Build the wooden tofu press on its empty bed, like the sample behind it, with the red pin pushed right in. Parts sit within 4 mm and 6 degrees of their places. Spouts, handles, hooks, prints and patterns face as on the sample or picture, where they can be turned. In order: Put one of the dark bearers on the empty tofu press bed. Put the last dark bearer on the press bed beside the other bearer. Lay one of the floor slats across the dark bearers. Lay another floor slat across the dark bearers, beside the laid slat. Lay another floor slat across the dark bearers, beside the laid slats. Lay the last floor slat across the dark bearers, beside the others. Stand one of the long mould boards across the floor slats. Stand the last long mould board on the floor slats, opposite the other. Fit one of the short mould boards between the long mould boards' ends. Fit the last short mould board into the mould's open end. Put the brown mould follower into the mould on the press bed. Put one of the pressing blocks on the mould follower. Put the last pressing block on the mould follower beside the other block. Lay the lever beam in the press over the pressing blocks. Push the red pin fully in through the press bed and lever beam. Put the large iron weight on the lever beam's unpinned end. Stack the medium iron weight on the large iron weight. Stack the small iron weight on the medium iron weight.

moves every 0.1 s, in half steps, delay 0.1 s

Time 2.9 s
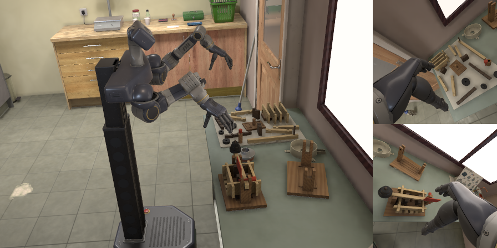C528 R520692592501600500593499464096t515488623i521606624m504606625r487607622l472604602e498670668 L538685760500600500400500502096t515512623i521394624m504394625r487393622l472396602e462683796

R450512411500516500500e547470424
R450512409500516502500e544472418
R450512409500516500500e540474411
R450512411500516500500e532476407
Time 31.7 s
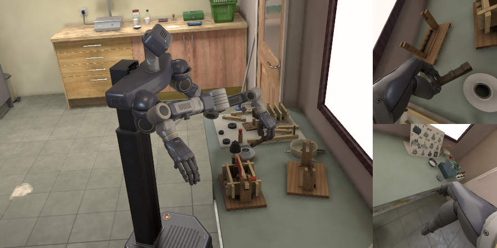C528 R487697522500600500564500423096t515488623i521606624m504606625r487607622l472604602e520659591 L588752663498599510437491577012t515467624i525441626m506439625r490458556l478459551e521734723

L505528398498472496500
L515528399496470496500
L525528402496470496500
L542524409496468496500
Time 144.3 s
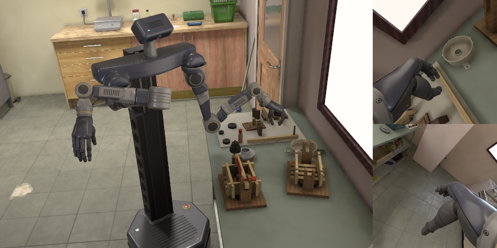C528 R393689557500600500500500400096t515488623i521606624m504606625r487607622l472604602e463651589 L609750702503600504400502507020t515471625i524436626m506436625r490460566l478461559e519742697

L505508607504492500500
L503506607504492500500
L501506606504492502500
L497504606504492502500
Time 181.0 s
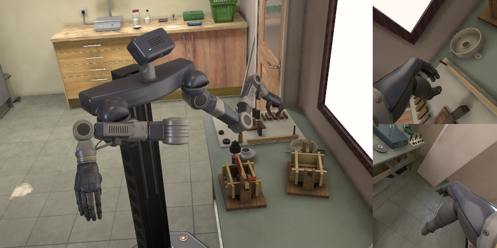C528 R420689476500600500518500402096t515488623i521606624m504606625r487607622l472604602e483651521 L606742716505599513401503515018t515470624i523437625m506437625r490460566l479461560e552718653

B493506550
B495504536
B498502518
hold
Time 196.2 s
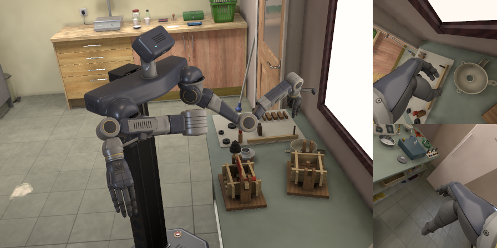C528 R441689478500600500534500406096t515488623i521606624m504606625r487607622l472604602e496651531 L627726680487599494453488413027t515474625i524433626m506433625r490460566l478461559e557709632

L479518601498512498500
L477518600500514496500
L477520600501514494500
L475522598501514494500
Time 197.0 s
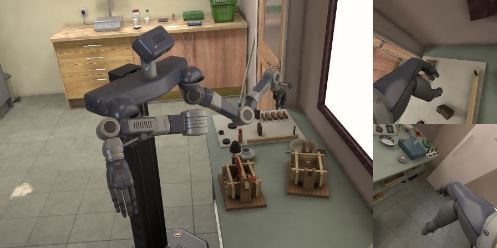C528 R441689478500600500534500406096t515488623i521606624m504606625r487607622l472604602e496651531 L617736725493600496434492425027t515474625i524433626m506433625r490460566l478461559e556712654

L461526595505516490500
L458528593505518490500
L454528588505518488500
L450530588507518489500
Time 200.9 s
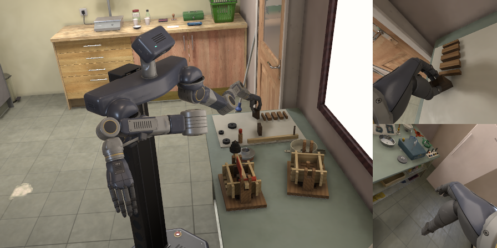C528 R441689478500600500534500406096t515488623i521606624m504606625r487607622l472604602e496651532 L594766774512599507415514450014t515469624i524440626m506439625r490460564l479461558e538711688

L498482500r500500497
L498468500l500500498
L498454500r500500497l500500498
L498456498
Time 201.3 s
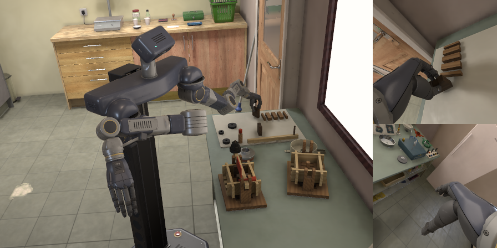C528 R441689478500600500534500406096t515488623i521606624m504606625r487607622l472604602e496651531 L594763774512599507415514450014t515468624i523440626m506439625r490460561l479460555e538711688

Lr500499497l500499498
L496494500
hold
Lr499499499l500499499
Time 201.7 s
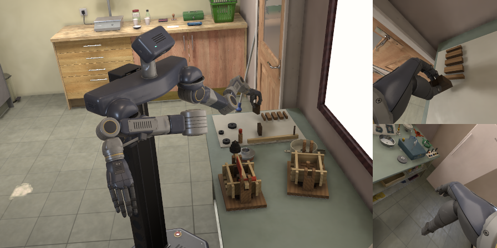C528 R441689478500600500534500406096t515488623i521606624m504606625r487607622l472604602e496651531 L594757774512599507415514450014t515468624i523440626m506439625r491459557l479459552e539711687

L503488486498498500500e513500485
L514470461496496500500
L526462434494494499500m500508497r500499499l500500499
L534466415490488501500
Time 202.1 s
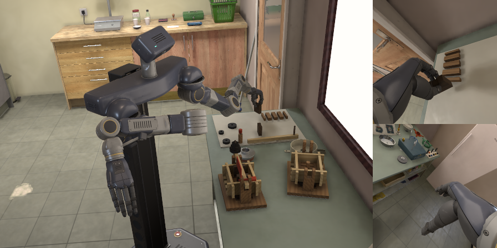C528 R441689478500600499534499406096t515488623i521606624m504606625r487607622l472604602e496651531 L597753768512599505416513447014t515468624i523440626m506439625r490458557l478458551e542711684

L538472407488486503500
L539474405486486503500
L539472405486486503500
L538470407488486505500
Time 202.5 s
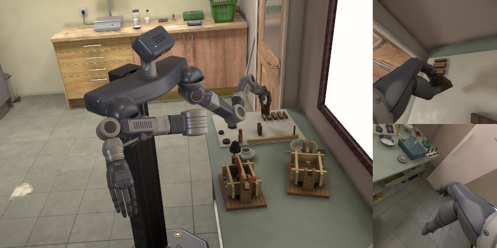C528 R441689478500600500534500406096t515488623i521606624m504606625r487607622l472604602e496651532 L605747747510599497422506438014t515468624i524440626m506439625r490457556l478458551e547717668

L540466407488486505500
L540462407490486503500
L540460409490486503500e523488446
L540458411491486505500
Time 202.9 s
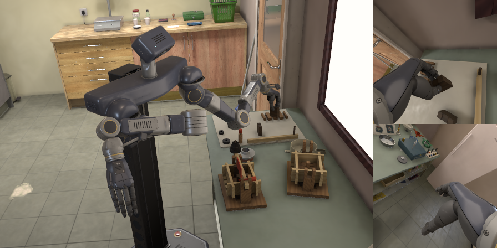C528 R441689478500600500534500406096t515488623i521606624m504606625r487607622l472604602e496651532 L614740726508599490429498430014t515468624i524440626m506439625r490457556l478458551e551718656

L542456411493486505500
L542456411494486503500
L542456411494486503500
L542454411496486504500
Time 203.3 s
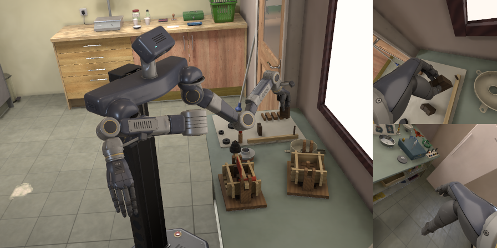C528 R441689478500600500534500406096t515488623i521606624m504606625r487607622l472604602e496651532 L624731706506599486438492422014t515468624i524440626m506439625r490457556l478458551e555714645

L538456409498486504500
L536458407500486504500
L535462405502488504500
L531466402502488502500
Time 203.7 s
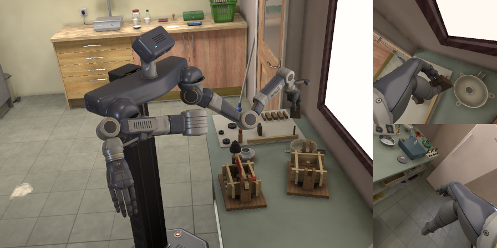C528 R441689478500600500534500406096t515488623i521606624m504606625r487607622l472604602e496651532 L633722685504599485447490416014t515468624i524440626m506439625r490457556l478458551e559708636

L525472398504486502500
L519476395506486503500
L511486395506486503500
L502496392506486503500
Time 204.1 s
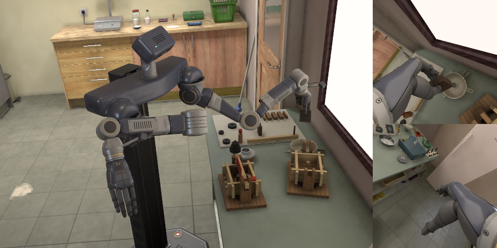C528 R441689478500600500534500406096t515488623i521606624m504606625r487607622l472604602e496651531 L638716662504599490456492411014t515468624i524440626m506439625r490457556l478458551e559703626

L493506393508486501500
L483516394510486501500
L475526397510484501500
L473532399510484501500
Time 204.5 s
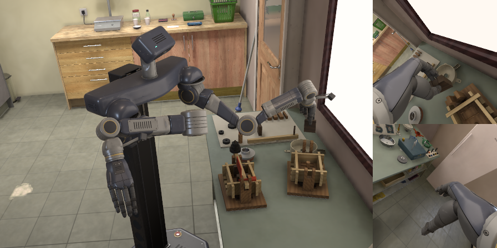C528 R441689478500600500534500406096t515488623i521606624m504606625r487607622l472604602e496651531 L636719638503600497467498406014t515468624i524440626m506439625r490457556l478458551e556703615

L474542407510486501500
L477556418510486501500
L483574442510488499500
L492588475508490499500
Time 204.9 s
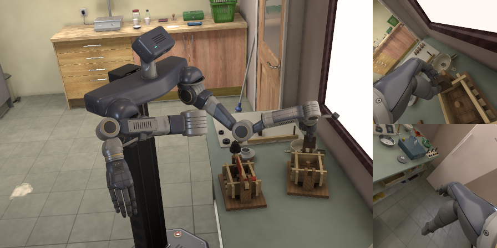C528 R441689478500600500534500406096t515488623i521606624m504606625r487607622l472604602e496651531 L631730619503600506477506403014t515468624i524440626m506439625r490457556l478458551e550705607

L498586496
L500568502500498500500
L498542504
L496514502
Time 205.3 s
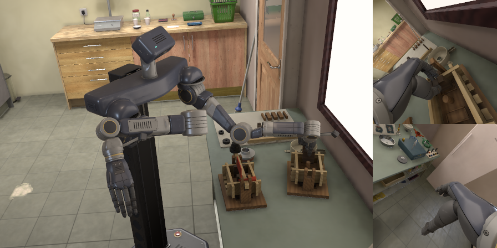C528 R441689478500600500534500406096t515488623i521606624m504606625r487607622l472604602e496651531 L630747617503600509481510402014t515468624i524440626m506439625r490457556l478458551e548709608

hold
hold
L498498502
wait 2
L500498504
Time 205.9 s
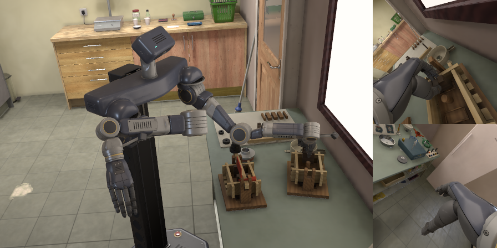C528 R441689478500600500534500406096t515488623i521606624m504606625r487607622l472604602e496651531 L630748617503600509481509402014t515468624i524440626m506439625r490457556l478458551e548710608

hold
L498498502
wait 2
Lt502480493i498512496r500502501
hold
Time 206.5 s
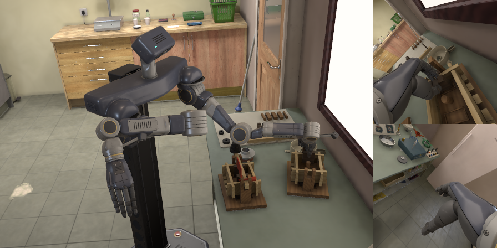C528 R441689478500600500534500406096t515488623i521606624m504606625r487607622l472604602e496651531 L630748618503600509481509402014t515468624i524440626m506439625r490457556l478458551e548709608

Lr500502501
Lr500502501
Lt503480493r500502501
Lr500502501
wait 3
L496504500502500498500e497496494
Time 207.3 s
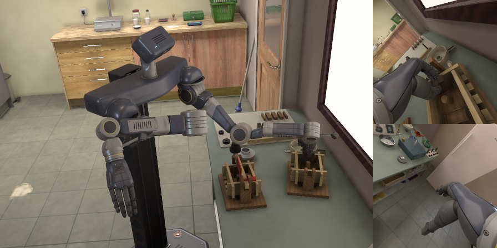C528 R441689478500600500534500406096t515488623i521606624m504606625r487607622l472604602e496651531 L630748618503600509481509402014t514468624i523440626m506439625r490462558l478458551e548709608

L494508499
L494512499
L496510500
L498508500
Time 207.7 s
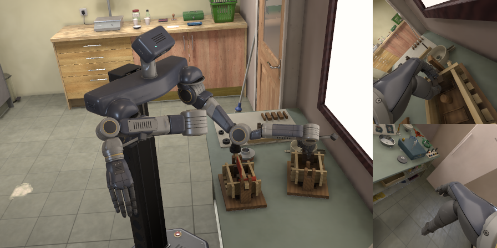C528 R441689478500600500534500406096t515488623i521606624m504606625r487607622l472604602e496651531 L630750618504599510481510402014t514468624i523440626m506439625r490462558l478458551e547710607

L498506502500500498500
L498504502
hold
hold
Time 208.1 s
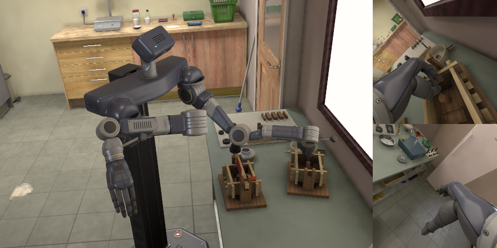C528 R441689478500600500534500406096t515488623i521606624m504606625r487607622l472604602e496651531 L630752618505599510481511402014t514468624i523440626m506439625r490462558l478458551e546711608

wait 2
Lt501490497i499506498m500504498
L498498502t501500500i500501500m500501500
Lt500501500i500498500m500498500
Lt500502500i500497500m500497500
Lt500503500i500496500m500496500
Lt500503500i500497500m500496500
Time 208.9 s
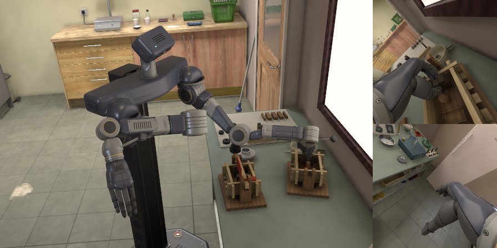C528 R441689478500600500534500406096t515488623i521606624m504606625r487607622l472604602e496651531 L630752618505599510481511402019t514471624i524437626m506436625r490462558l478458551e546710608

L498498502i500496500m500498500r500500502l500501501
Lr500499505l501503503
hold
hold
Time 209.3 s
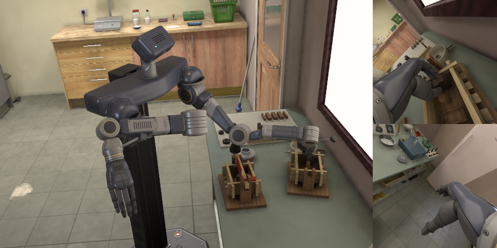C528 R441689478500600500534500406096t515488623i521606624m504606625r487607622l472604602e496651531 L630752617505599510481511402025t514473624i524433626m506434625r490461561l478460553e546710608

Ll500500501
hold
Ll500499501
L498498504
L498492504m500499501l500500501
L498484504l500500501
L497464506
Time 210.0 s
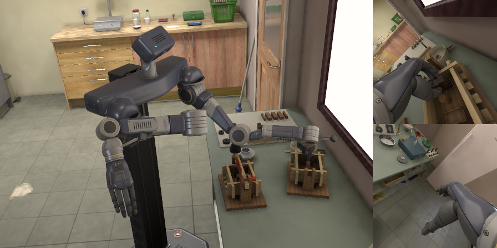C528 R441689478500600500534500406096t515488623i521606624m504606625r487607622l472604602e496651531 L630752618505599510481511402025t514473624i524433626m506435625r490461563l478460555e546710608

L499438514m500498500
L499422532498502502500l500500501
L499420554495508506500t501500500r500500502l500500502
L501430574493516509500m500501500
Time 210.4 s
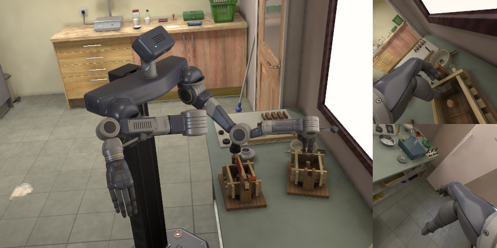C528 R441689478500600500534500406096t515488623i521606624m504606625r487607622l472604602e496651531 L630740621504599509481510402026t514473624i524433626m506433626r490461563l478461556e547709608

L502444587489524513500m500501500
L502458595487528515500r500499501l501500502
L497468598485530513500
L493478602485532511500r500499501
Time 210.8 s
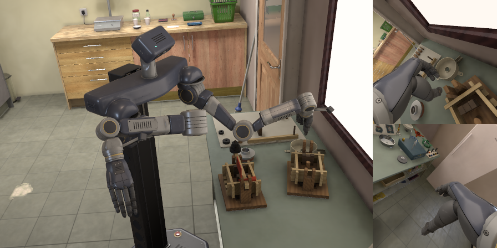C528 R441689478500600500534500406096t515488623i521606624m504606625r487607622l472604602e496651531 L631727639496600502464500407025t515473624i524433626m506433626r490461565l478461558e552709614

L489488605487532511500l500500501
L482498607487532509500
L479506605488532505500e512502545
L475514602488532503500
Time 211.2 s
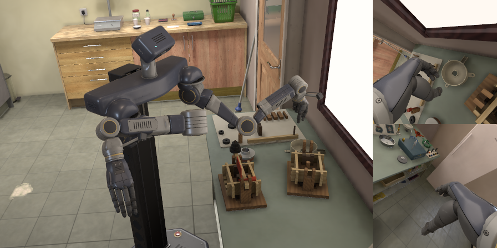C528 R441689478500600500534500406096t515488623i521606624m504606625r487607622l472604602e496651531 L629724662487599492443486419025t515473624i524433626m506433626r490460566l479461559e556709625

L471518600490534501500
L467524599492534499500
L461528597492534495500
L456530590495534493500
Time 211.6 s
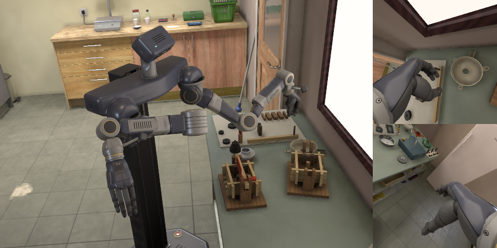C528 R441689478500600500534500406096t515488623i521606624m504606625r487607622l472604602e496651531 L624728684483598488425479437025t515473624i524433626m506433626r490460566l479461559e557710636

L450534586499534492500
L445538577501536490500
L438544569501536488500
L434546560503534486500
